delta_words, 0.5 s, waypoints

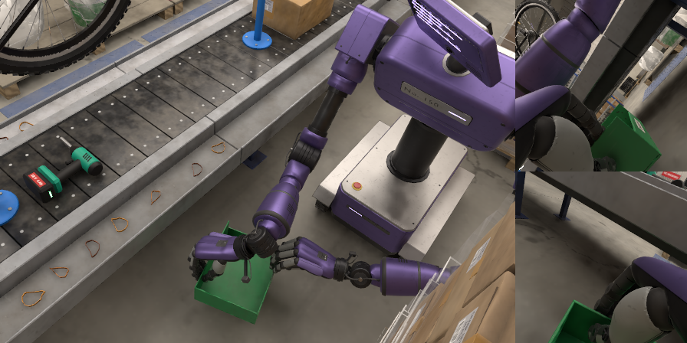R -63 1597 765, -21 97 -14, -92 -15 36, 0, tips 26 66 217, 36 92 218, 7 92 218, -22 92 213, -49 94 191. L 244 1600 849, -71 70 7, 63 67 -39, 11, tips 26 -57 217, 37 -97 219, 7 -91 218, -22 -95 213, -48 -93 191. Camera 1779, 8 77 63, 100 -10 0

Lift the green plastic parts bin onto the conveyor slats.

R right 79 up 31 near 18 tipright 1t503523492i499491497m500497499r500497498l501499499 L right 79 up 35 near 15 tipaway 1 cw 1 tipleft 2 close 10t502477493i498511497m500505498r501506497l500499500
